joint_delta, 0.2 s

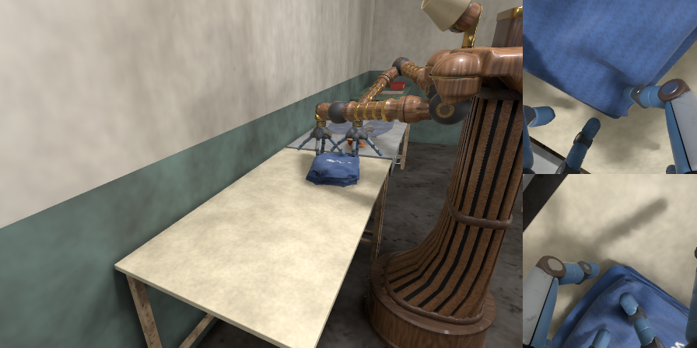R joints 69 103 -118 134 80 -60 -24, 471 -336 861, 0 1 -100, 3 100 1, 48, tips 0 -34 179, 146 0 157, 0 34 177, -146 0 158. L joints -16 82 -94 53 85 -82 -22, 682 -292 862, 1 0 -100, 2 100 0, 53, tips 0 39 179, 146 0 158, 0 -34 179, -145 0 158. Torso joints 293. Base. Camera 219 1455 1492, 42 -82 -39, -90 -43 -6

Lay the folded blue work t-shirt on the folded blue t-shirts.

R501508511505512496499522t500499500i500500500m500521505r500500499 L505506505511500493505509t500508502i500500500m500499500r500500500 B500500500
